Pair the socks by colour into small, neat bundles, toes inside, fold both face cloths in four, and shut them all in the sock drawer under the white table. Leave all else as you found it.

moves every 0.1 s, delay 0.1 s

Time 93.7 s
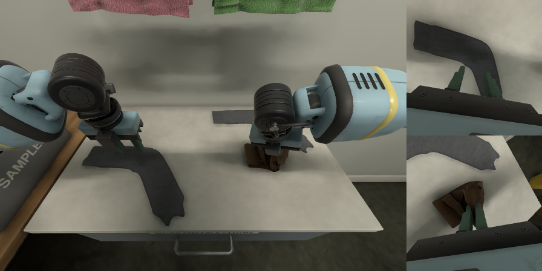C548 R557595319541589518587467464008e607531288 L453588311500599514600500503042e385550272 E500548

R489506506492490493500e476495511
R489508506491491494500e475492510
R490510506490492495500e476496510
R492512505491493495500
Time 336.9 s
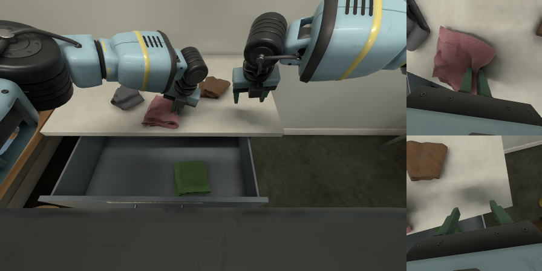C557 R539591341513596526599487499069e600526294 L475614346465593509593536495012e436536298 E500558

L492473499498500493500
L489470499498499491500
L486469499498498490500e469484493
L484469499498498490500e469482491
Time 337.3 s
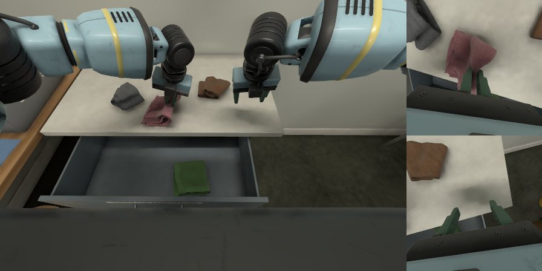C557 R539591341513596526599487499069e600526294 L471603345476597507597525495012e426531297 E500558

L483471498498499491500
L482472496498499491500
L479472493497499492500
L477472491497499493500
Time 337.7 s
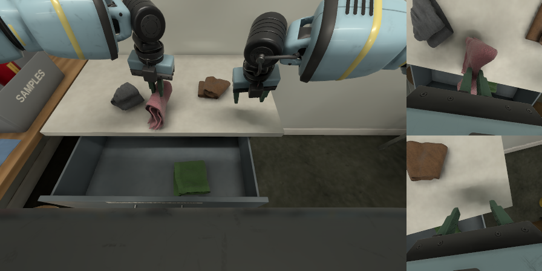C557 R539591341513596526599487499069e600526294 L463590344489599504599511497012e413524292 E500558

L477475489497499494500
L477481487497498494500
L478489486498499495500e474494484
L479496483499499497500e474497483
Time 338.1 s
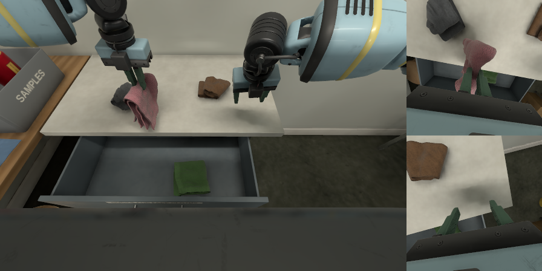C557 R539591341513596526599487499069e601526294 L453580338498600500600502499012e400522285 E500558

L480499479
L480500475
L481501470
L481502467
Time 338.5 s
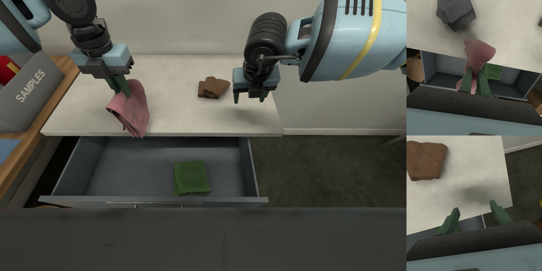C557 R539591341513596526599487499069e601526294 L445580328500600500600500499012e389521277 E500558

L481502465
L482502465e476501474
L483502466e478501474
L484502467e480505475
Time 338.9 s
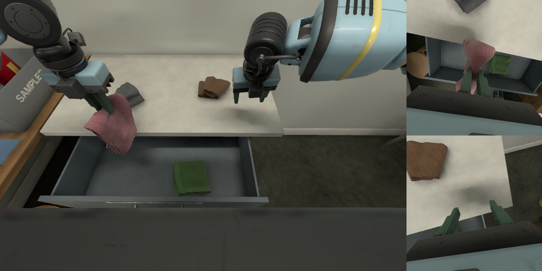C557 R539591341513596526599487499069e601526294 L437581313500600500600500499012e378522266 E500558

L484503471e482507476
L486504475e486506479
L487506480e488506481
L488510485
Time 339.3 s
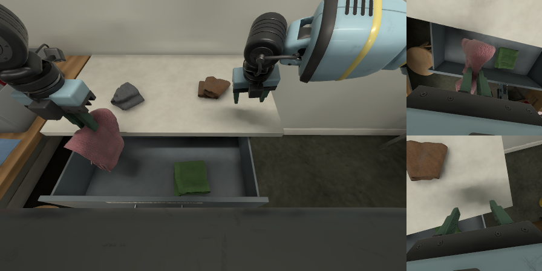C557 R539591341513596526599487499069e601526295 L431582301500600500600500499012e370525255 E500558

L489519489
L491527491
L492530493
L494529495
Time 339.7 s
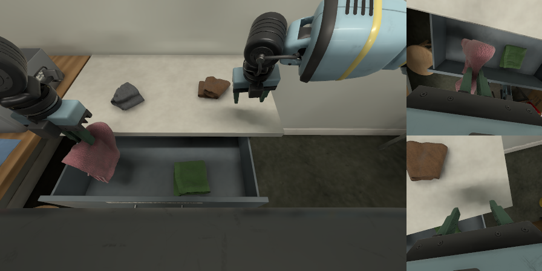C557 R539591341513596526599487499069e601526294 L427591296501600499600499499012e366529249 E500558

L496522497500500501500
L497515499
L499507500500500500500
hold
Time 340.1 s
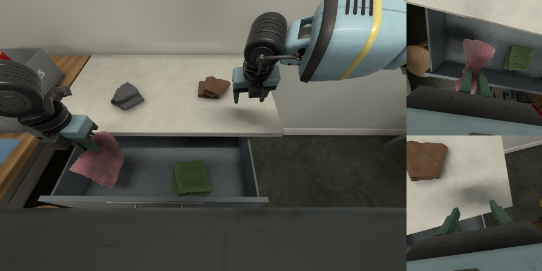C557 R539591341513596526599487499069e601526294 L425600294500600499600500499012e365533247 E500558

hold
hold
hold
hold
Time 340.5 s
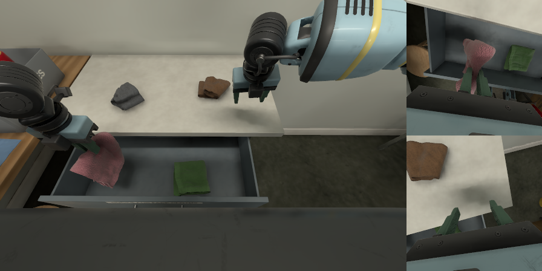C557 R539591341513596526599487499069e600526294 L425600294500600499600500499012e365533247 E500558

hold
hold
hold
hold
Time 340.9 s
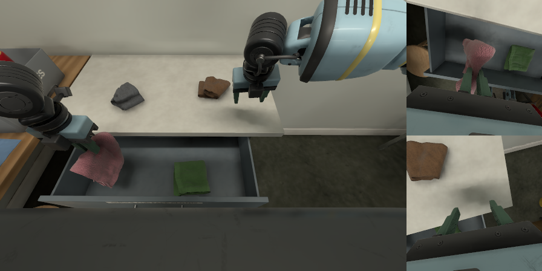C557 R539591341513596526599487499069e601526295 L425600294500600499600500499012e365533247 E500558

hold
hold
hold
hold
